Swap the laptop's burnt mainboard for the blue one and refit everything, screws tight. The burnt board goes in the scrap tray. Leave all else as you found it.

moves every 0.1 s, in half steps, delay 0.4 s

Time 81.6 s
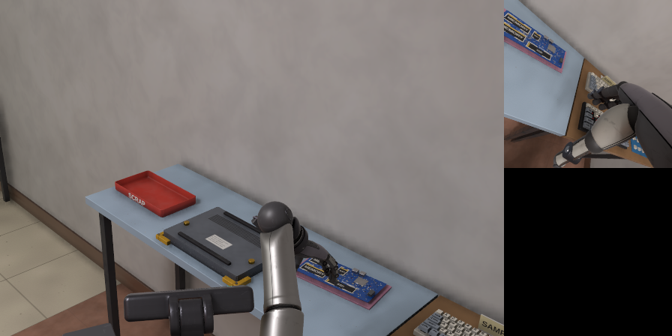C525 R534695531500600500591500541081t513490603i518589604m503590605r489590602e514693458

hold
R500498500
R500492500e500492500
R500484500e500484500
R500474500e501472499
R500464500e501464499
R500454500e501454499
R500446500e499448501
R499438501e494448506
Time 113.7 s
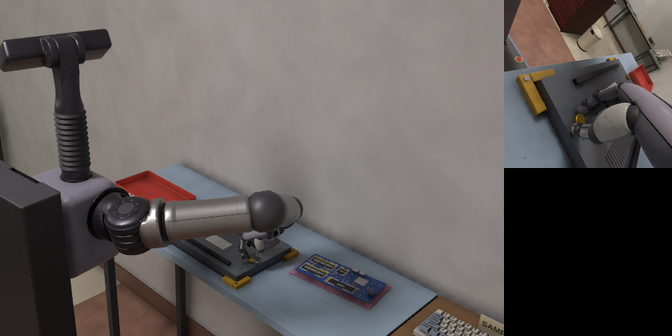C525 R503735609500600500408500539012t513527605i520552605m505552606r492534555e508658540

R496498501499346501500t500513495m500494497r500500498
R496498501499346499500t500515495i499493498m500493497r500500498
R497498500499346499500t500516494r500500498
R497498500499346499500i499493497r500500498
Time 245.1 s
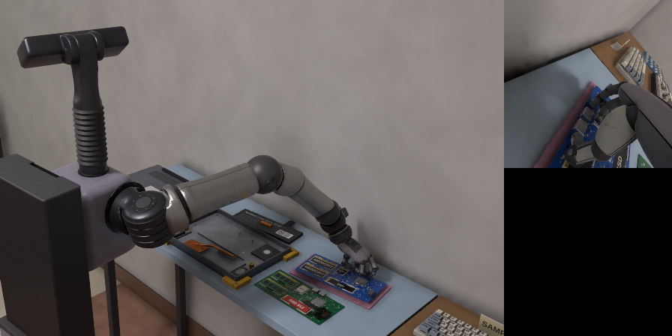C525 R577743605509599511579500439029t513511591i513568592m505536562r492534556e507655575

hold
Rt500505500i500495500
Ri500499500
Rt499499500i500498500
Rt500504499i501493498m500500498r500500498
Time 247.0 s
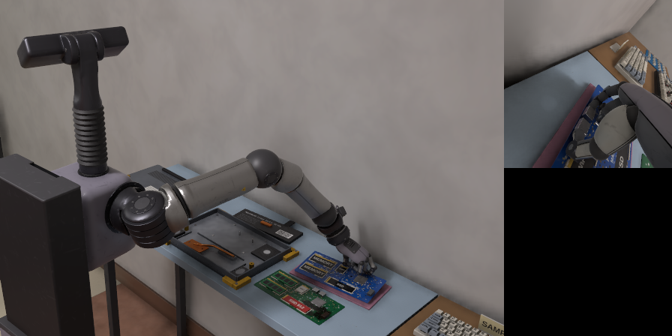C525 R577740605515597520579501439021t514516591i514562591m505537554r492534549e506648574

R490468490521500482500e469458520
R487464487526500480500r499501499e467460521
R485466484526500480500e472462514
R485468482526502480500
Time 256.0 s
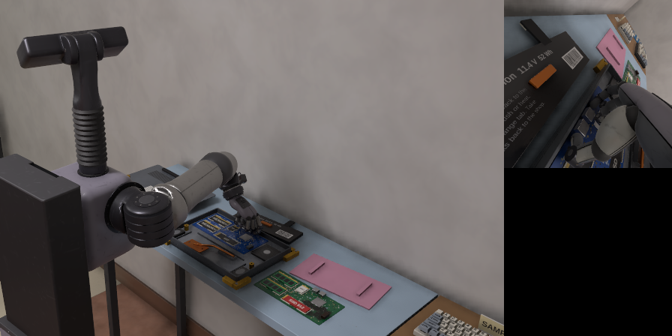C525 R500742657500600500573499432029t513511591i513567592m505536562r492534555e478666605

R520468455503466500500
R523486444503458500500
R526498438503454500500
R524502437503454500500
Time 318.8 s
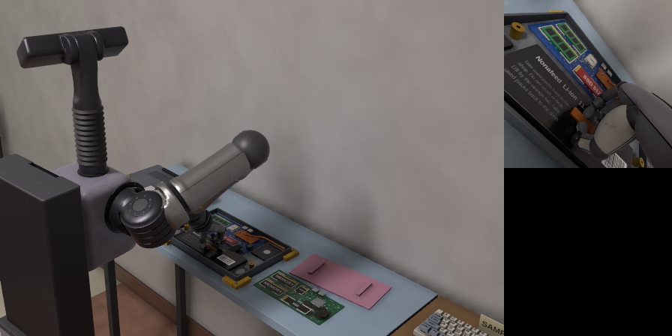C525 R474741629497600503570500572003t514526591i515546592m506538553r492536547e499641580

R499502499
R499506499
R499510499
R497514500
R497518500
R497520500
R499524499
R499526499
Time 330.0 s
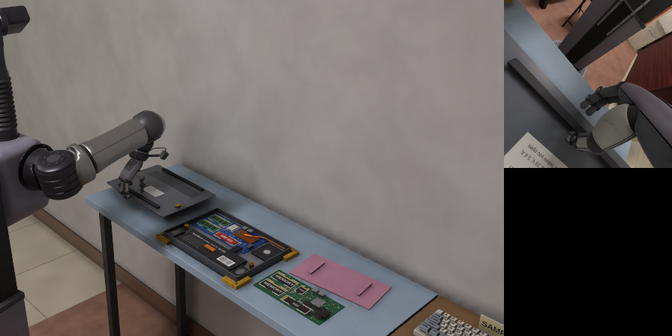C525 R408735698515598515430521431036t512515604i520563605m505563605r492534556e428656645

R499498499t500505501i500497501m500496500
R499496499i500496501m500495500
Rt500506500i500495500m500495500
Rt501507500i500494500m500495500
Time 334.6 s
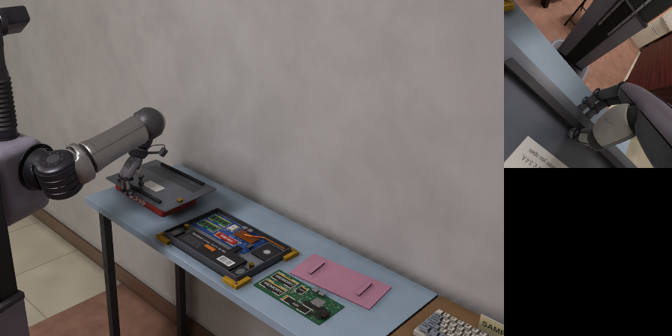C525 R410731695517597516430523432023t512521605i522555605m504556605r492532549e432651640

R571496404
R571496404
R571496404
R571496404
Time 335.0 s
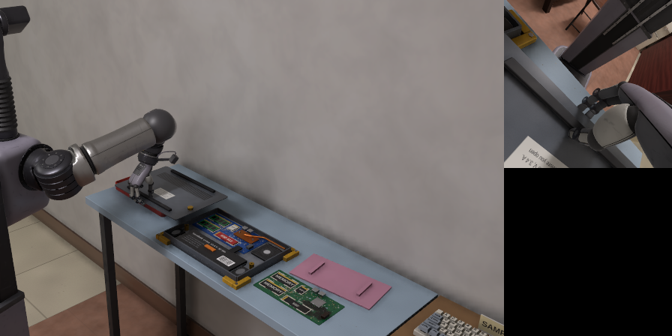C525 R422731681517597516430523433023t512521605i522555605m504556605r492532549e442648626

R571496404
R571496404
R571496404
R570496406
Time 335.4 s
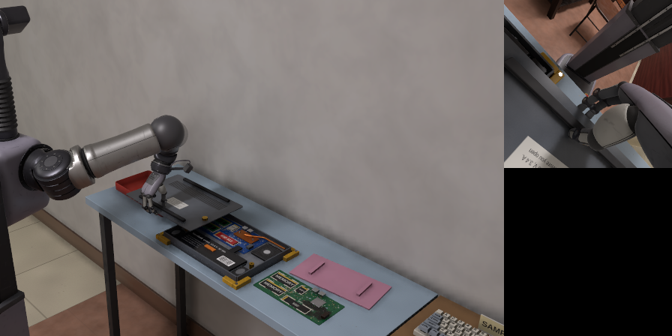C525 R434731665517597516430523433023t512521605i522555605m504556605r492532549e448647610

R570496406
R570496406
R573498406
R570496409
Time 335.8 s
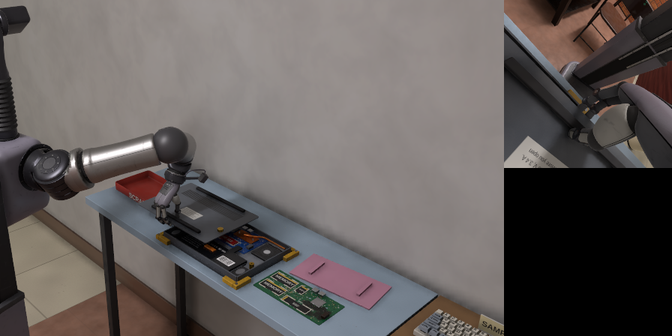C525 R446730649517597516430523433023t512521605i522555605m504556605r492532549e451649593

R564498417
R546506438
R529514461
R513512482
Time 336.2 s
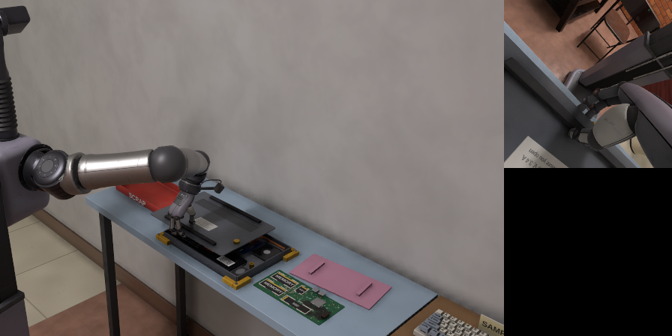C525 R459730633517597516430523433023t512521605i522555605m504556605r492532549e450656576

hold
R500500500500500497500
hold
hold
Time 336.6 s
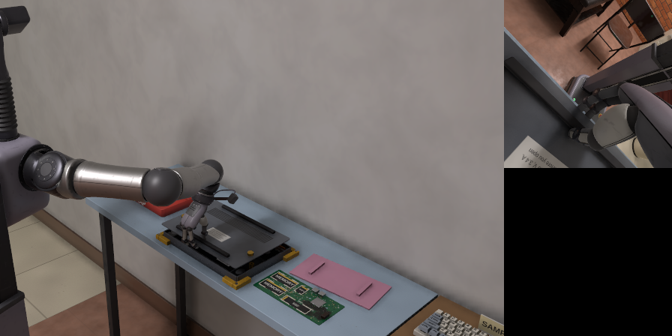C525 R466732623517597516430523433023t512521605i522555605m504556605r492532549e449662569

R499496501
hold
hold
R500496503
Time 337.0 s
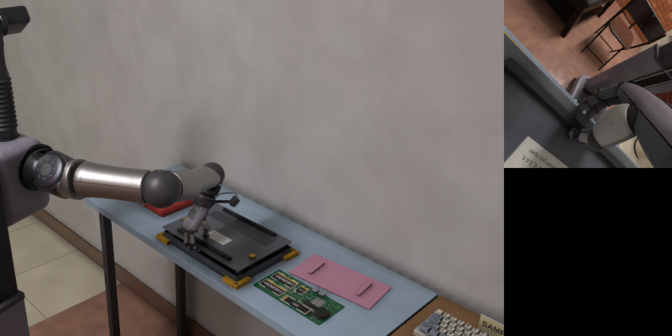C525 R467733622517597515430523433023t512521605i522555605m504556605r492532549e449662569

hold
hold
hold
R499496501
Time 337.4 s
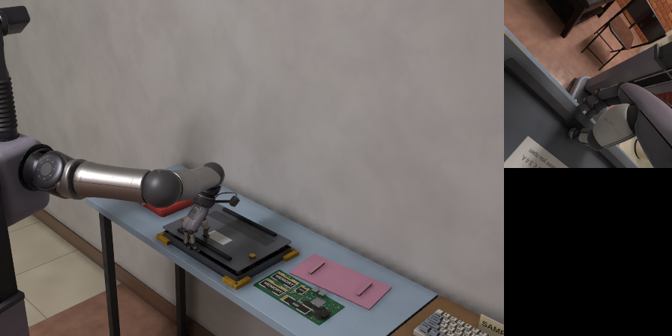C525 R467733622517597515430523433023t512521605i522555605m504556605r492532549e449662569

hold
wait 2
R496504501503502500500
R496510501
R496512501
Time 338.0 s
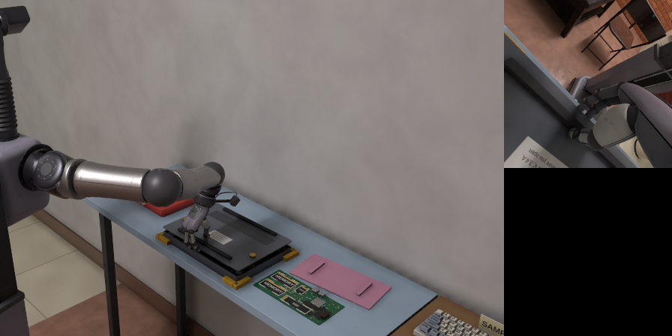C525 R467732623517597515430523433023t512521605i522555605m504556605r492532549e449661569

R497508500
R497504500
R499502499
R500500500
R500500503
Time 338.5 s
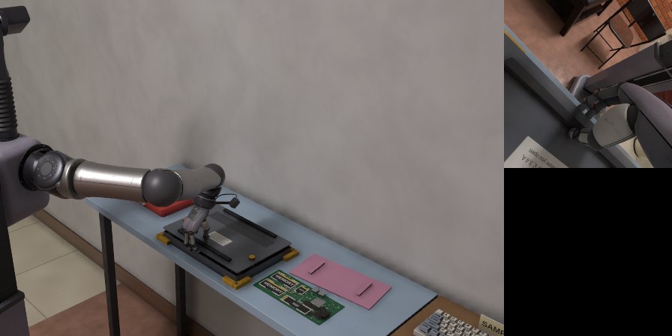C525 R467734623517597516429523433023t512521605i522555605m504556605r492532549e449661570

hold
R497498506
R494498503
R493498501
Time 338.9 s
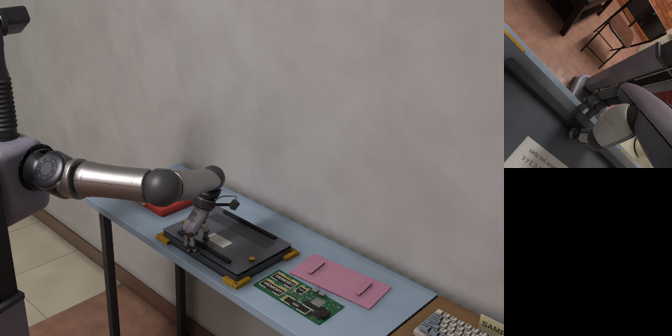C525 R467735623517597516429523433023t512521605i522555605m504556605r492532549e449661570

R494498497
hold
R500498497
R503498497
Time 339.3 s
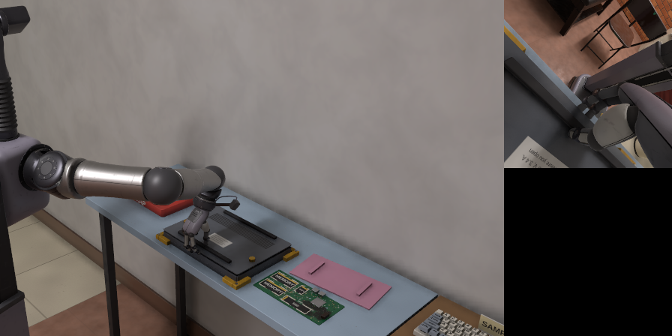C525 R467735623517597516429523433023t512521605i522555605m504556605r492532549e449661570

R503498500
R503498503
R500496506
R497496506
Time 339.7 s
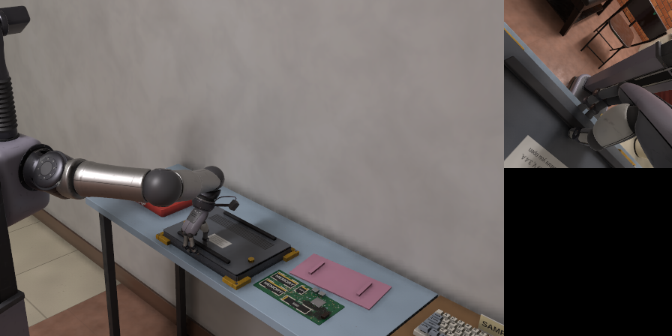C525 R466736623517597516429523433023t512521605i522555605m504556605r492532549e449662570

R494498506
R493498504
R494498500
R497498497
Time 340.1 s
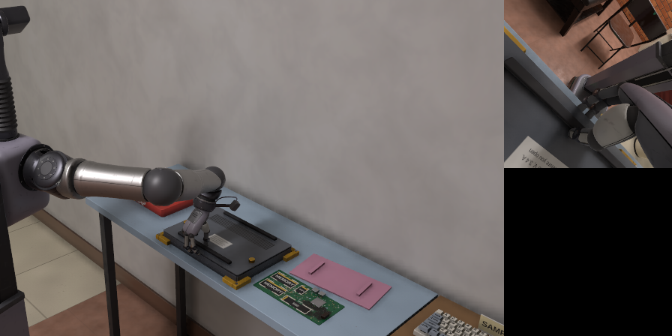C525 R467736623516597516429523433023t512521605i522555605m504556605r492532549e449661571

R500498497
hold
R500498500
hold
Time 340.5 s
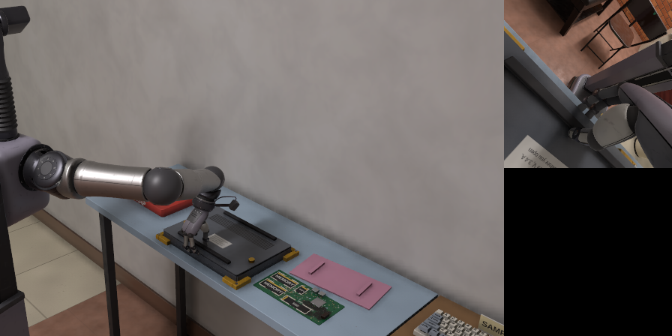C525 R466736623517597516429523433023t512521605i522555605m504556605r492532549e449661570

hold
R499496504503500497500t502521494i498498500m501498500r500502506
R499498504504500496500t501513498i498496499m501497499r500502505
R500498503t502518496i498492498m500493498r500502501
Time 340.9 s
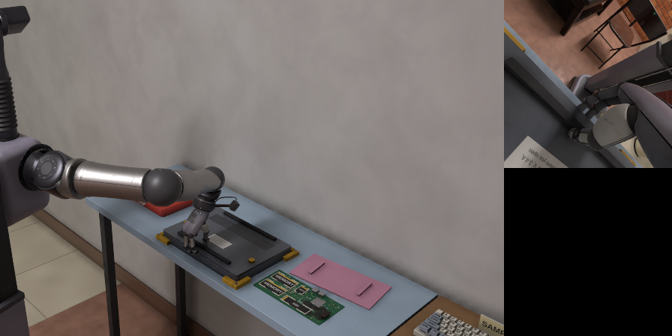C525 R467736623517597516429523433023t512521605i522555605m504556605r492532549e449661570

R500500500t502519495i498489497m500490496r500500498
Rr500500498
R500500503r500500498
Rm499492497r500500498
R497498506
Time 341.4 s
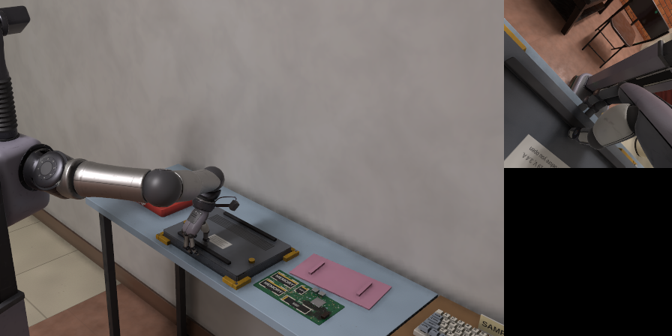C525 R467736623518597517429525434024t512521605i521557606m505558606r492534553e449662569

R499498504500502500500r500500498
hold
R500500500
R500500500500500500500r500501499
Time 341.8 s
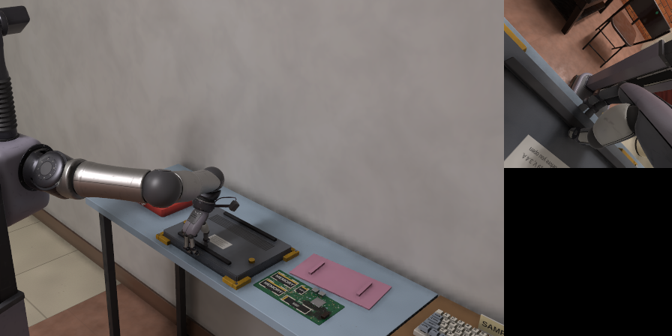C525 R467736623518597517429525434024t512521605i520557606m506557605r492534550e449662570

hold
R497500500499500501500
R496500499
R496500499499500501500m500492498r500501499
R496500499
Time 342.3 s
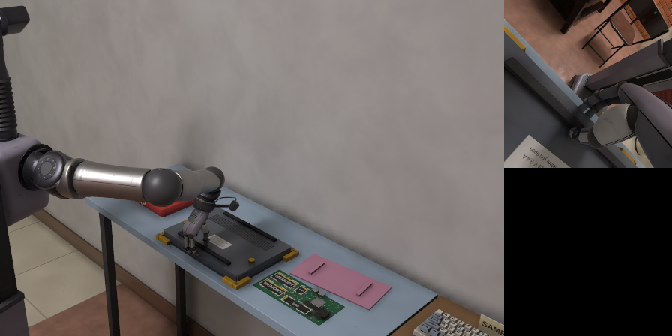C525 R467736623517597517429524434024t512521605i520557606m505557605r492534548e449662570

hold
R497498500
R499498501i499492498
hold
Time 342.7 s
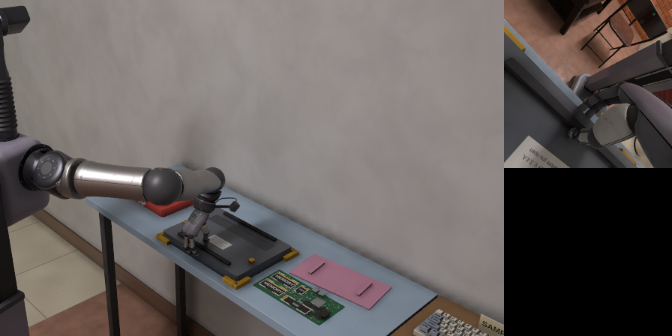C525 R467736623517597516429523434024t512521605i520557606m505557605r492535548e449661571

R499498501500500500500
hold
hold
hold
R499500501499500501500t501510498i500496499m499496499
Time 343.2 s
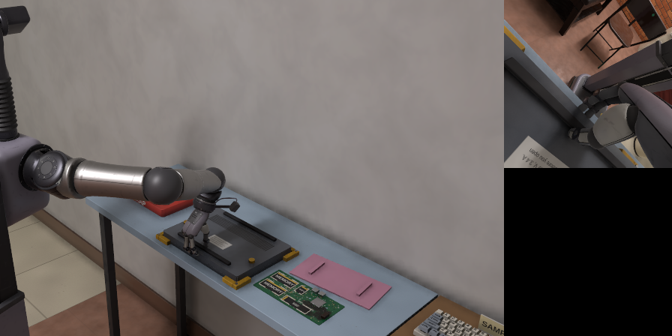C525 R467736623516597515429522434024t512521605i520556606m505557605r492536547e449661571

Rt500499500i500499500m500499500
Rt500498500i500501500m500501500
Rt500498500i500503500m500503500
Rt500497500i500504500m500504500
Rt500493499i500507500m500507500r500499502
Rt501494499i499505500m500504500r500499504
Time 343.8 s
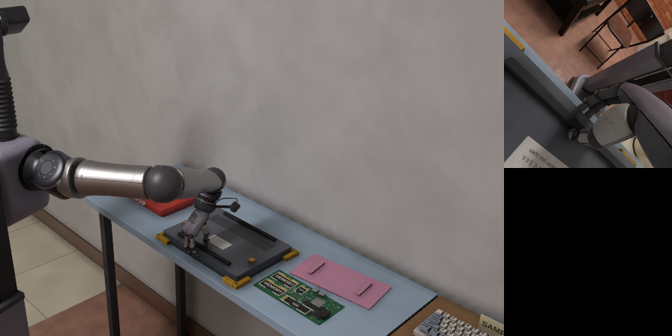C525 R467737623515598515428521434027t512518606i521557606m505558605r492536547e450660572

Rt501498499i499502500r500499504
Rt501501500r500499505
Rt500502500r500499504
Rr500499504
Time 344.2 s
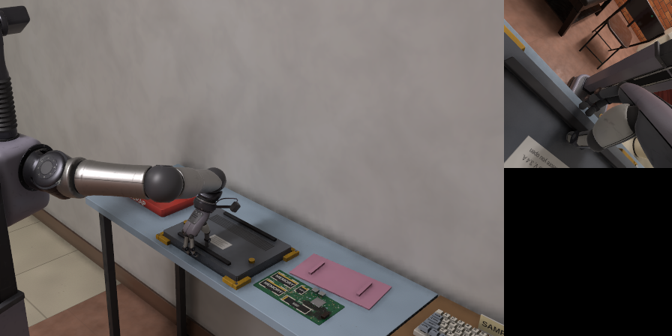C525 R467737623515598515428521434038t512513605i520564606m505564605r492535549e450660572

Rt500501500r500500502
hold
R497494500
R499482501
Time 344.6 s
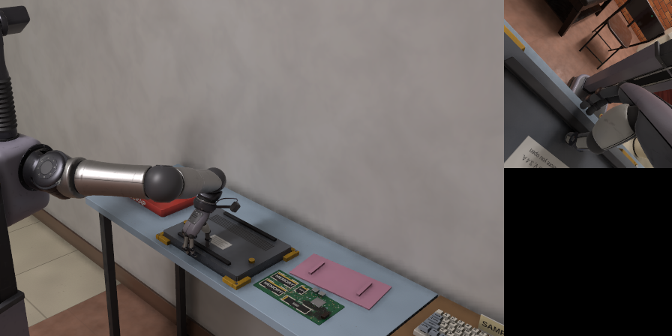C525 R467737623515598515428521434037t512514605i520563606m505564605r492534554e450660572

R499460501500498500500
R497452506499482499500
R494460514497458500500
R490476524494432500500
R488490531494416500500
